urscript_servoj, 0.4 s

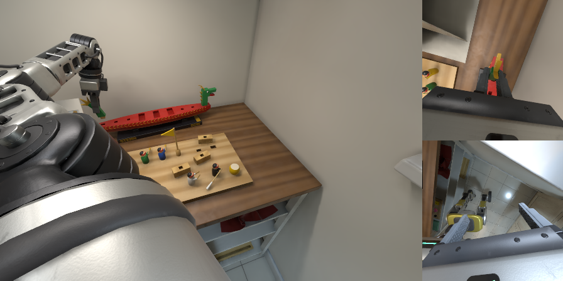R joints -9 134 49 115 -36 96 -145, 279 -210 404, 0 0 -100, 30 -95 0, 110. L joints 103 108 -93 56 -112 101 -71, 92 763 158, -24 7 -97, 29 96 -1, 17. Torso joints 479. Base. Head 52 42. Camera 92 66 479, 47 59 -66, 78 -62 0
servoj([-0.1499, 2.3335, 0.8619, 2.0118, -0.6225, 1.6828, -2.5370]) # right
rq_move(0) # right
servoj([1.8010, 1.8777, -1.6286, 0.9789, -1.9582, 1.7630, -1.2329]) # left
rq_move(216) # left
set_torso([0.479])
set_base([0.000, 0.000, 0.0000])
set_head([0.9001, 0.7258])

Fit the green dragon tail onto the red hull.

servoj([-0.1499, 2.3329, 0.8612, 2.0150, -0.6239, 1.6808, -2.5361]) # right
servoj([1.8201, 1.8455, -1.7050, 0.8467, -1.9439, 1.6743, -1.3113]) # left
rq_move(255) # left
set_torso([0.480])
set_base([0.000, 0.000, 0.0001])
